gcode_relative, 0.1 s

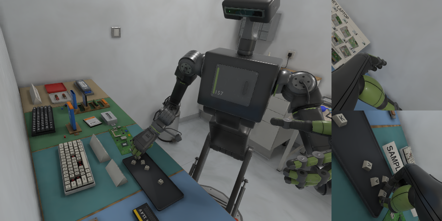R 335 -282 19, 0 -38 -93, 100 -7 2, 4, tips 14 33 125, 15 60 126, 7 44 75, -10 40 66, -22 39 60. L 523 201 433, 33 -93 -17, -92 -35 14, 96, tips 15 12 123, 21 -106 124, 4 -106 125, -13 -107 122, -28 -104 102. Base. Camera 895 165 633, -77 -45 -46, -54 84 8

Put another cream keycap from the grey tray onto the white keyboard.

T1 G91 G1 X-0.8 Y0.0 Z0.6 A0.0 B0.0 C0.0 S0.0
T1 M100 (thumb) 0.0 -1.4 -0.8
T1 M100 (index) 0.1 2.0 -0.7
